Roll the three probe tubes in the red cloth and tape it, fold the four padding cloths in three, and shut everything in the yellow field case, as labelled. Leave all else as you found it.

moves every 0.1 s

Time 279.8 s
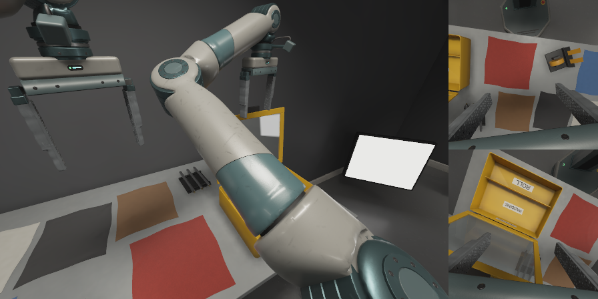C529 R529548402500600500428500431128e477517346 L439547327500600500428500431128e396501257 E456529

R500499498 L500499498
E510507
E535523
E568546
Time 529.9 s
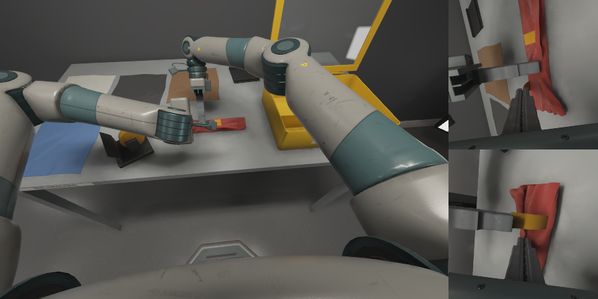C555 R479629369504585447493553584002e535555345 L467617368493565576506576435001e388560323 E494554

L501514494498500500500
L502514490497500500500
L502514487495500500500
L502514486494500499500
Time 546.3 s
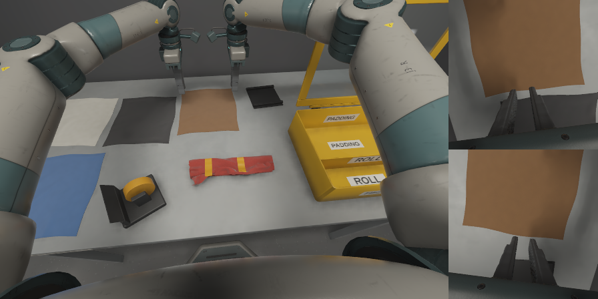C555 R511614408500600500492500600022e569536344 L457614404500600500509500400025e411548330 E494554

B517505500
B509503500
hold
hold
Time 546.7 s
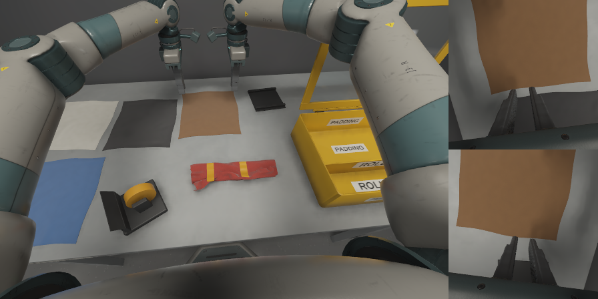C555 R511614408500600500492500600022e568536345 L456614404500600500509500400025e410548332 E494554

hold
hold
hold
hold
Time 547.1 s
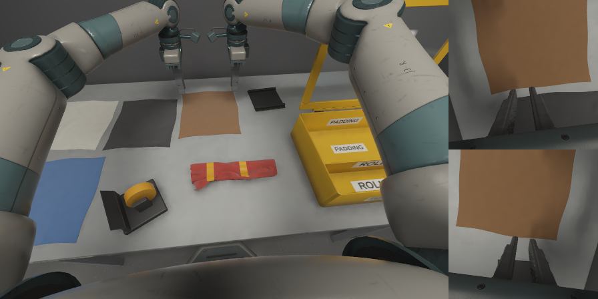C555 R511614409500600500492500600022e568536346 L456614404500600500509500400025e410548332 E494554

hold
R500504499 L500505499
R501512500500500500503 L500512500
R500525502 L501525502
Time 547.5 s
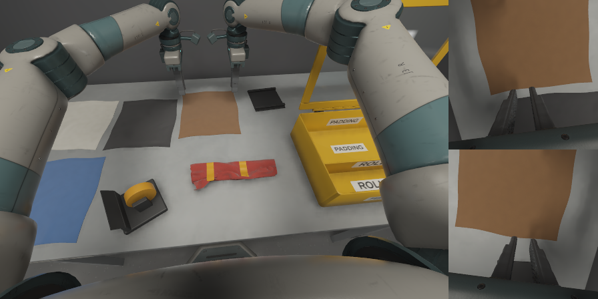C555 R511616409500600500492500600025e567537346 L456616405500600500509500400025e410549332 E494554

R500536503 L501535503
R500542503 L501543502
R501544502501499500500 L501544501
R501537500 L500538500
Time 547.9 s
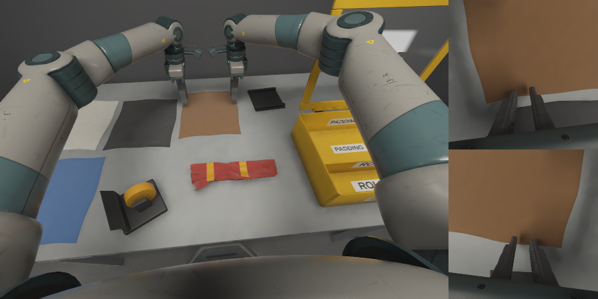C555 R511629410500600500491500600025e566544347 L457629405500600499509499400025e412556332 E494554

R500529499 L500528499
R500517499 L500518499
R500509499500500501496 L500509498501500500496
R500503498 L500504497
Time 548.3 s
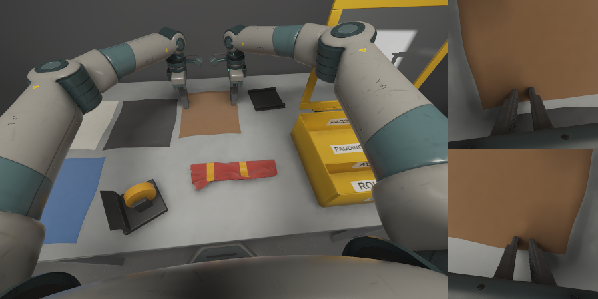C555 R510634410500600500491500600021e565548347 L457634406500600500509500400021e413560333 E494554

R501501497500500500495 L500501496500500500495
R501501496 L500501496
R501501495500500500496 L500501495500500500496
R501501495 L500501495
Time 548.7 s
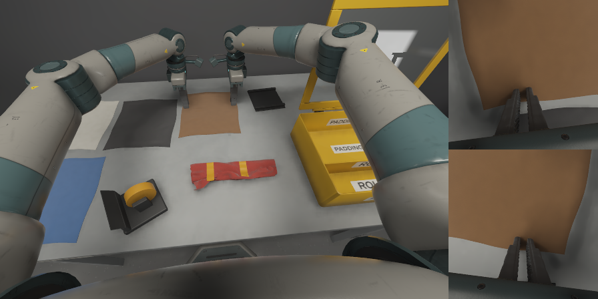C555 R511635410500600500491500600013e566548347 L457634405500600500509500400013e412560333 E494554

R501501495500500500496 L500501495500500500496
R501501495 L500501495
R500501495500500500497 L500501495500500500497
R500501495 L500501494
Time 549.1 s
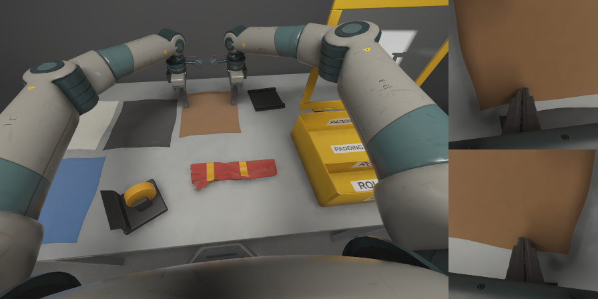C555 R511635409500600500491500600001e567548347 L457634404500600500509500400001e411560332 E494554

R500501495500500500506 L501501495500500500506
hold
L501501497
hold
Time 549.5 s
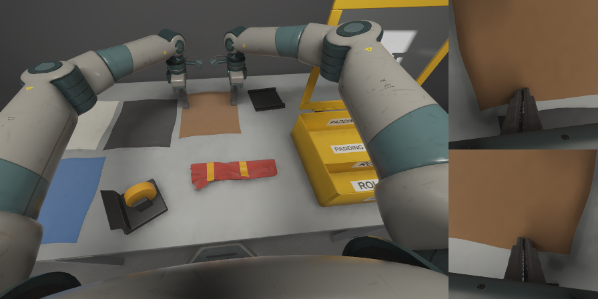C555 R511635408500600501491499600003e568548347 L457634403500600501509501400004e410560332 E494554

R501501498500501500495 L500501497500500500495
hold
R501501498
hold
hold
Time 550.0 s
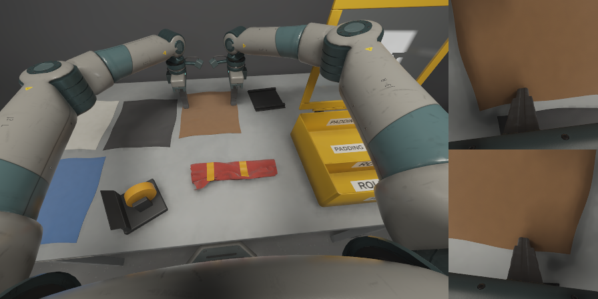C555 R511635408500600501492499600000e568548347 L457634403500600501509501400000e409560332 E494554

hold
R501501498
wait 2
R501499498 L500500498
R501497498499500500510 L500498498499501500510
R501494499500500500509 L500495499499501500509
R501492500500500500540 L500492500500500500540
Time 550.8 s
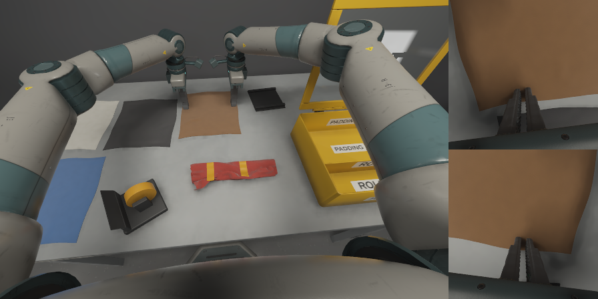C555 R511634408500600500492500600010e568547347 L457634403500600500509500400009e409560332 E494554

R500492504500500500540 L501492504500500500540
R500495507500500500540 L500495507500500500540
R500500508500500500526 L500500507500500500516
R500505505 L500504505
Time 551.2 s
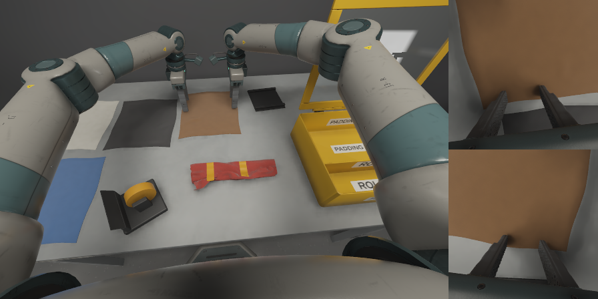C555 R511633410500600500492500600064e567547347 L457633405500600500509500400064e411559332 E494554

R500506502 L500506502
R500505500500500500495 L500506500500500500494
R500503498 L500504498
R500502496500500500489 L500502496500500500495
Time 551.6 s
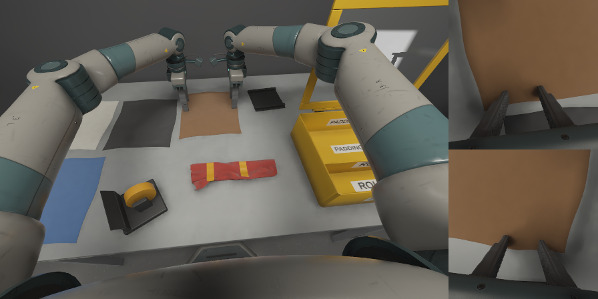C555 R511634410500600500491500600059e566549347 L457634406500600500509500400058e412560333 E494554

R501501495 L500502495
R501501495500500500494 L500502494500500500494
R501501494 L500502494
R501501494500500500495 L500502494500500500495
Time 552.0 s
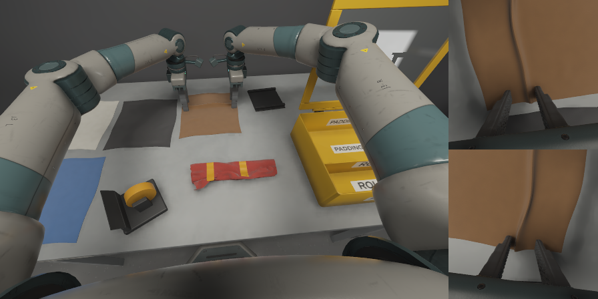C555 R511635409500600500491500600047e566548347 L457634405500600500509500400047e411560332 E494554

R501501494 L500502494
R501501494500500500495 L500502494500500500495
R500501494 L501502494
R500501494 L501502494
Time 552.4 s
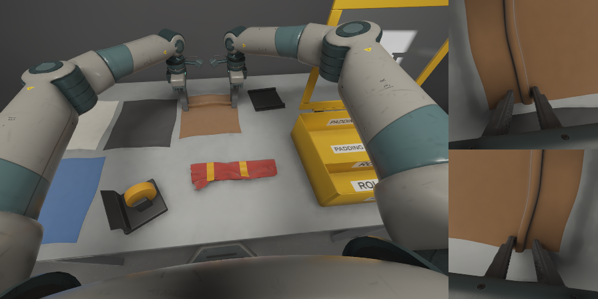C555 R511635408500600500491500600037e568548347 L457634403500600500509500400037e410560332 E494554

hold
R501501497
hold
hold
R501501497500500500494 L500502497500500500494
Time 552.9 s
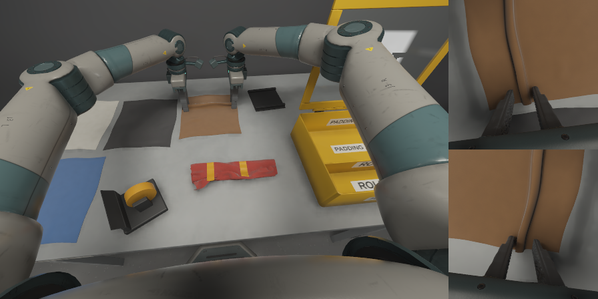C555 R511635407500600500491500600037e569548347 L457634403500600500509500400037e409560332 E494554

R501501496500500500490 L500502496500500500490
R502501495 L500502495
R502501495500500500493 L500502494500500500494
R502501495 L501502494
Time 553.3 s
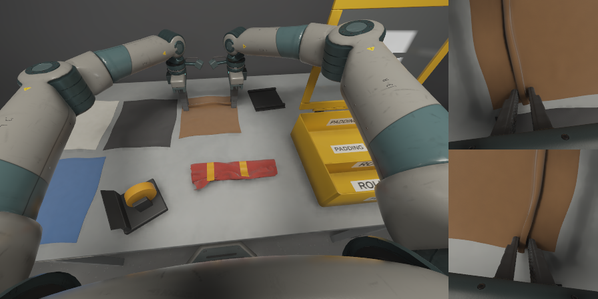C555 R511634406500600500491500600020e569547347 L457634402500600500509500400021e409560332 E494554

R503501495500500501495 L501502494500500500494
R503501494 L501502494
R503501494500500500495 L501502494500500500495
R503501495500500500500 L502502494
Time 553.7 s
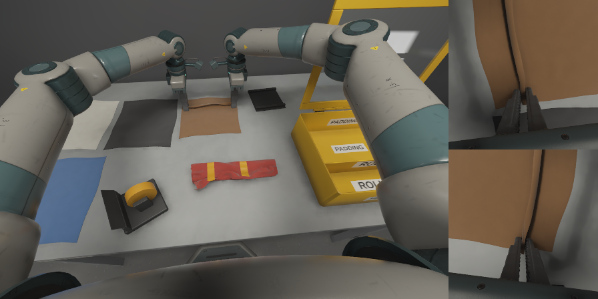C555 R511634405500600500491500600010e571547347 L457634401500600501509500400012e408560331 E494554

R503501495500500500497 L502502494500500501496
R503501495 L502502494
R503501495500500500495 L501502494500500500495
R504501495 L501502494499500500495
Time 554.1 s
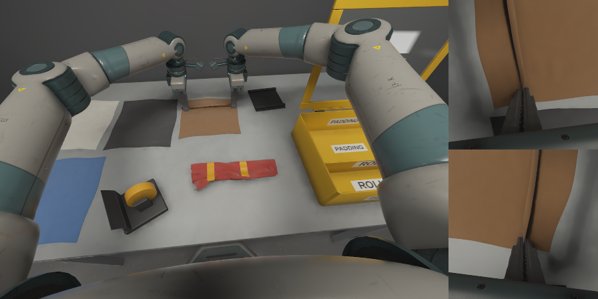C555 R511634404500600501491499600002e572547347 L458634399500600501509501400003e406560331 E494554

hold
hold
hold
hold
R504498498 L500498497
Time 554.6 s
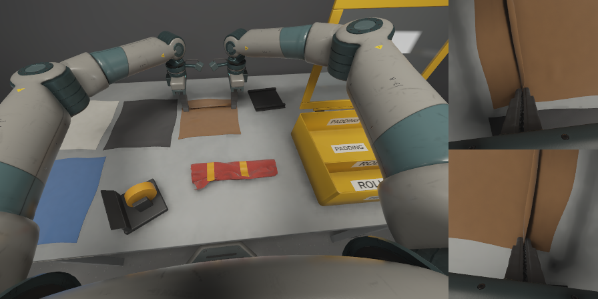C555 R511634403500600501491499600002e573546347 L458634398500600500509500400003e406560331 E494554

R504494497501500500500 L500494496501500501500
R504486494503500500500 L500486493504500501500
R504477491506501501500e516480496 L500477490507500501500
R504470484510501501500 L501470483511500501500
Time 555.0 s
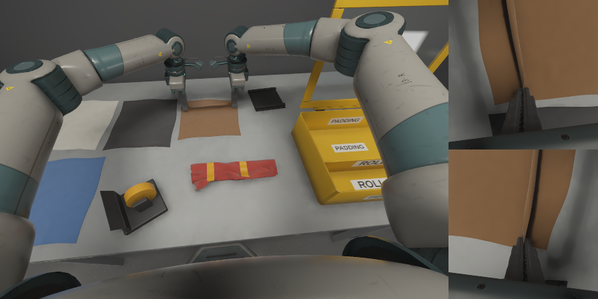C555 R511632401500600503491497600002e575544345 L458632397500600503509503400003e403558329 E494554

R504468478515500502500 L501468477514500501500
R504472471518500502500 L501472472518500502500
R503478467521500502500 L500478468521500502500
R503485464523500502500 L500485465523500502500
